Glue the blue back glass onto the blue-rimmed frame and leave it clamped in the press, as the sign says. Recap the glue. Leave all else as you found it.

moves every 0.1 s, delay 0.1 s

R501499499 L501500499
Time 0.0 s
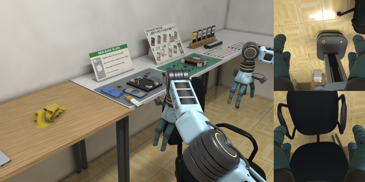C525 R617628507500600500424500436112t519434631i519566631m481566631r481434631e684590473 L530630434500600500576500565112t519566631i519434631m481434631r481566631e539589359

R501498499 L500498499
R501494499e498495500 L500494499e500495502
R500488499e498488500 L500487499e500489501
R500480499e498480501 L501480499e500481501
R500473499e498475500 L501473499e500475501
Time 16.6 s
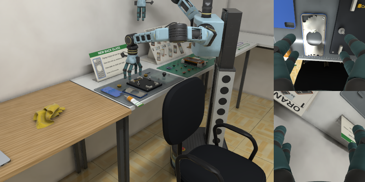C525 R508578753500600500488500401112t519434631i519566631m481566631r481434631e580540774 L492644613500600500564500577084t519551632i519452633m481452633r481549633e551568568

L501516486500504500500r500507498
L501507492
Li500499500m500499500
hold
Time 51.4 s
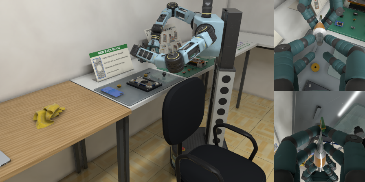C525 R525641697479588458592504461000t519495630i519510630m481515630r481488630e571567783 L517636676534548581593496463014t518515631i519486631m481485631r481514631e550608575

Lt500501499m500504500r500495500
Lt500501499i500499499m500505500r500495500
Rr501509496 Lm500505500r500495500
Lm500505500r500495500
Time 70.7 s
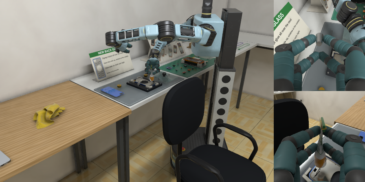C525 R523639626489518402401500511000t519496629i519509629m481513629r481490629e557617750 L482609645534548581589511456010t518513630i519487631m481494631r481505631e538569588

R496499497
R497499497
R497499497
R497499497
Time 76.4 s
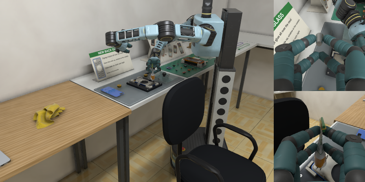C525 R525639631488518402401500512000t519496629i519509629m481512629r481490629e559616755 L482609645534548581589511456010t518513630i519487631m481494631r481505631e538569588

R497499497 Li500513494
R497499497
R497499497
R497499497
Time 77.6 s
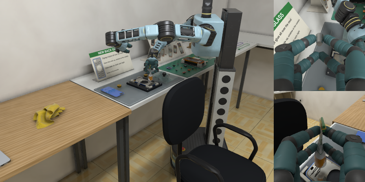C525 R521639628488518402401500512000t519496629i519509629m481512629r481490629e558617751 L482609645534548581589511456010t518513630i519487630m481494631r481505631e538569588

R498499498
hold
hold
hold
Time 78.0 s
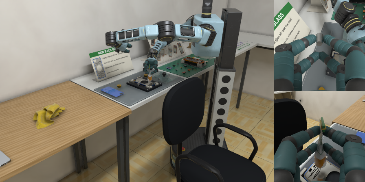C525 R520639627488517402401500512000t519496629i519509629m481512629r481490629e558618750 L482609645534548581589511456010t518513630i519487630m481494631r481505631e538569588

R499500500e500500498
R498501499499500500500e500501496
R497501498e500502495
R497500497e500502494
R497499497e499502494
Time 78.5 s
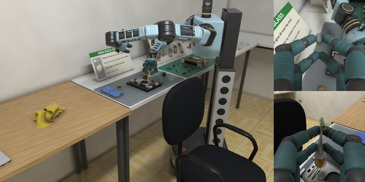C525 R519640626488517402401500512000t519496629i519509629m481512629r481490629e558618749 L482609645534548581589511456010t518513630i519487630m481494631r481505631e538569588

R497499497e499501494
R497499497e499501494
R497499497e499501494
R497499497e499501494
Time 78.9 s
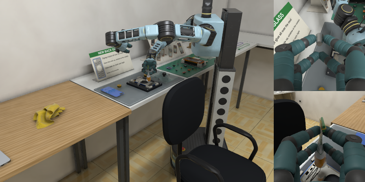C525 R518640625488517402401500512000t519496629i519509629m481512629r481490629e557618747 L482609645534548581589511456010t518513630i519487630m481494631r481505631e538569588

R497499497e499501494
R497499497e499501494
R497499497e499501494
R497499497e499501494
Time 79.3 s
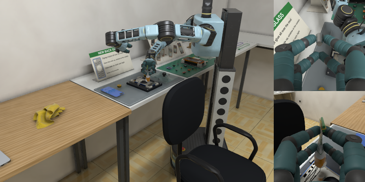C525 R516640624488517402401500512000t519496629i519509629m481512629r481490629e557618745 L482609645534548581589511456010t518513630i519487630m481494631r481505631e538569588

R497499497m500469480e499501494
R497498497e499500494
R497499498e500501494
Re500501496
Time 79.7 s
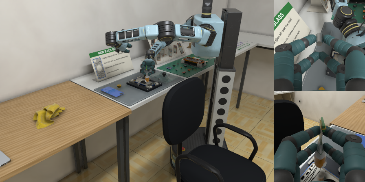C525 R515639623488517402401500512000t519496629i519509629m481512629r481490629e557618744 L482609645534548581589511456010t518513630i519487630m481494631r481505631e538569588

R500499501
R502499503
R504499504
R504499505
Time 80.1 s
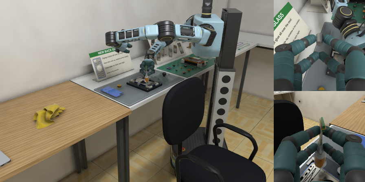C525 R514639623488517402401500512000t519496629i519509629m481512629r481490629e557618743 L482609645534548581589511456010t518513630i519487630m481494631r481505631e538569588

R505499506
R505499506
R505499505
R505499505
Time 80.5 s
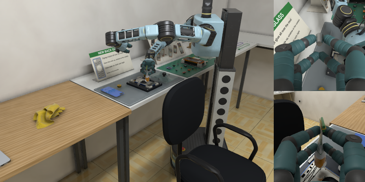C525 R516639624488517402401500512000t519496629i519509629m481512629r481490629e557618745 L482609645534548581589511456010t518513630i519487630m481494631r481505631e538569588

R504499505
R504499506
R505499506
R505499506
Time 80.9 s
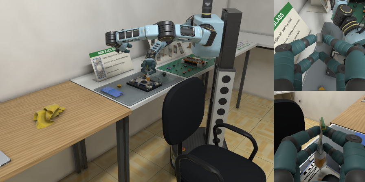C525 R517639625488517402401500512000t519496629i519509629m481512629r481490629e557618747 L482609645534548581589511456010t518513630i519487630m481494631r481505631e538569588

R505499505
R504499505
R505499505
R505499505
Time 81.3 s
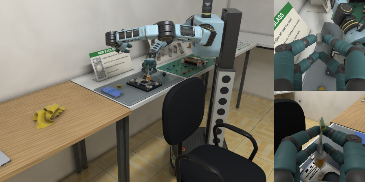C525 R518639627488517402401500512000t519496629i519509629m481512629r481490629e558618748 L482609645534548581589511456010t518513630i519487630m481494631r481505631e538569588

R505499506
R505499506
R505499506
R505499505
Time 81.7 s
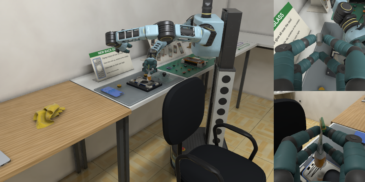C525 R519639628488517402401500512000t519496629i519509629m481512629r481490629e558618750 L482609645534548581589511456010t518513630i519487630m481494631r481505631e538569588

R504499505
R505499505
R505499505
R505499506
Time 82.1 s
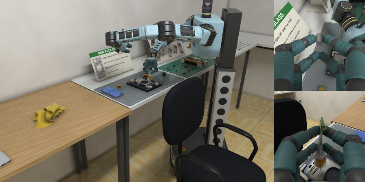C525 R520639630488517402401500512000t519496629i519509629m481512629r481490629e559618752 L482609645534548581589511456010t518513630i519487630m481494631r481505631e538569588

R504499506
R504499506
R505499505
R505499505
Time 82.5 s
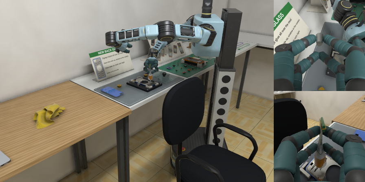C525 R521639631488517402401500512000t519496629i519509629m481512629r481490629e559618753 L482609645534548581589511456010t518513630i519487630m481494631r481505631e538569588

R505499505
R504499505
R504499505
hold
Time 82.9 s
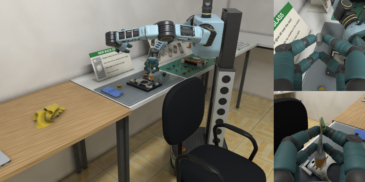C525 R522639633488517402401500512000t519496629i519509629m481512629r481490629e560618755 L482609645534548581589511456010t518513630i519487630m481494631r481505631e538569588

hold
R500499501
R499499500
R498499498
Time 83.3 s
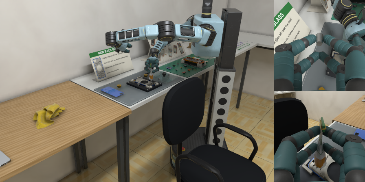C525 R522639633488517402401500512000t519496629i519509629m481512629r481490629e560618756 L482609645534548581589511456010t518513630i519487630m481494631r481505631e538569588

R497500497
R497499497
R497499497
R497499497
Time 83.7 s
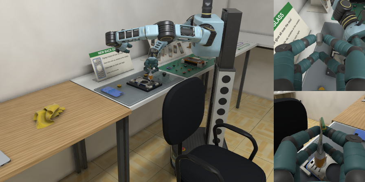C525 R521639632488517402401500512000t519496629i519509629m481512629r481490629e560618755 L482609645534548581589511456010t518513630i519487630m481494631r481505631e538569588

R497499497
R498499498
hold
hold
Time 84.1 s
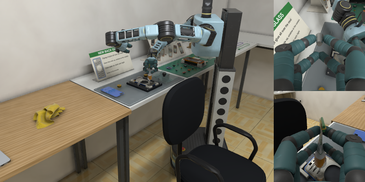C525 R520639631488517402401500512000t519496629i519509629m481512629r481490629e559618753 L482609645534548581589511456010t518513630i519487630m481494631r481505631e538569588

hold
R500500500
R498500499
R497500498
R496499497
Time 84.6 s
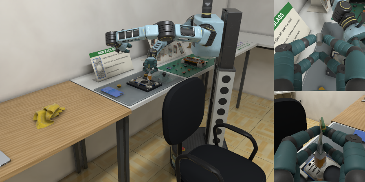C525 R519640631488517402401500512000t519496629i519509629m481512629r481490629e559618752 L482609645534548581589511456010t518513630i519487630m481494631r481505631e538569588

R497499497
R497499497501500500500
R497499497t499515491i501470479m501469479r501530480
R496499497
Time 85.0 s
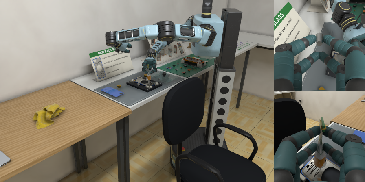C525 R518640629488517402401500512000t519496629i519509629m481512629r481490629e558618751 L482609645534548581589511456010t518513630i519487630m481494631r481505631e538569588

R497499497500500500500
R497499497
R497499497
R497499497
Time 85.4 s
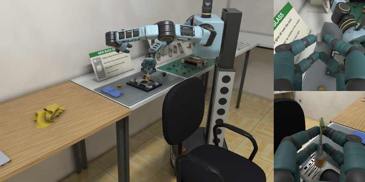C525 R517640628488517402401500512000t518496629i519509629m481512629r481490629e558618749 L482609645534548581589511456010t518513630i519487630m481494631r481505631e538569588

R497499497
R496499497
R496499497
R496499497
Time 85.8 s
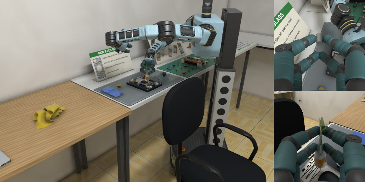C525 R515640627488517402401500512000t518496629i519509629m481512629r481490629e558618748 L482609645534548581589511456010t518513630i519487630m481494631r481505631e538569588

R497499497
R497499497
R497499497
R497499497
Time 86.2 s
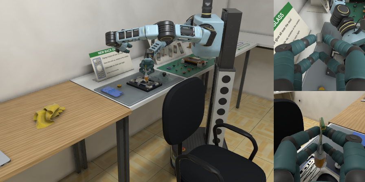C525 R514639626488517402401500512000t518496629i519509629m481512629r481490629e557618746 L482609645534548581589511456010t518513630i519487630m481494631r481505631e538569588

R496499497
R497499497
R497499498
R497499499
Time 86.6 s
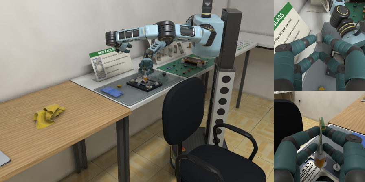C525 R512639625488517402401500512000t518496629i519509629m481512629r481490629e557618744 L482609645534548581589511456010t518513630i519487630m481494631r481505631e538569588

R497499501
R497499502
R497499503
R496499504
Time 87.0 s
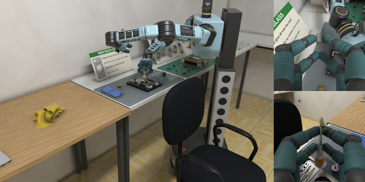C525 R511639625488517402401500512000t518496629i519509629m481512629r481490629e557619743 L482609645534548581589511456010t518513630i519487630m481494631r481505631e538569588

R496499504
R496499505
R496499505
R497499505
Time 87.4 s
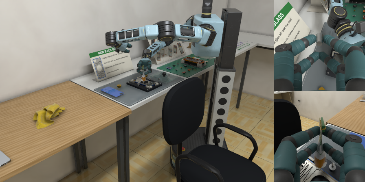C525 R509639626488517402401500512000t518496629i519509629m481512629r481490629e557619743 L482609645534548581589511456010t518513630i519487630m481494631r481505631e538569588

R497499505
R497499505
R497499505
R497499505
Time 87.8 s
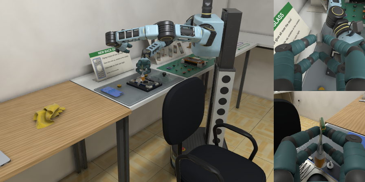C525 R508639627488517402401500512000t518496629i519509629m481512629r481490629e557619744 L482609645534548581589511456010t518513630i519487630m481494631r481505631e538569588

R497499505
R497499504
R497499504
R497499504
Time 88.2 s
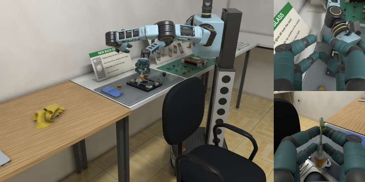C525 R507640628488517402401500512000t518496629i519509629m481512629r481490629e557619744 L482609645534548581589511456010t518513630i519487630m481494631r481505631e538569588

R497499505
R497499505
R497499505
R497499505
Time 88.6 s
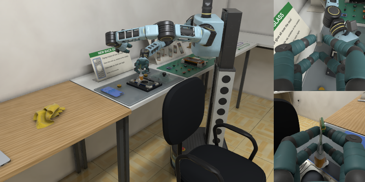C525 R505639629488517402401500512000t518496629i519509629m481512629r481490629e557619744 L482609645534548581589511456010t518513630i519487630m481494631r481505631e538569588

R497499505
R497499505
R497499505
R497499505
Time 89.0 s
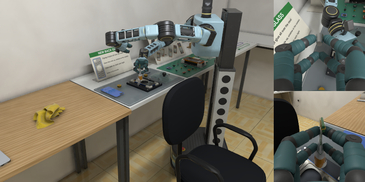C525 R504639631488517402401500512000t518496629i519509629m481512629r481490629e557619744 L482609645534548581589511456010t518513630i519487630m481494631r481505631e538569588

R497499505
R497499505
R497499505
R497499505
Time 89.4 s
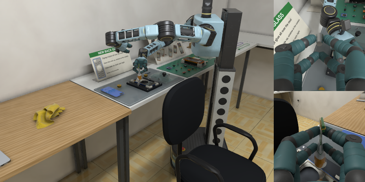C525 R503639632488517402401500512000t518496629i519509629m481512629r481490629e557619745 L482609645534548581589511456010t518513630i519487630m481494631r481505631e538569588

R497499505
R497499505t501516492i500471480m500470481r500531480
R498499505
R498499505
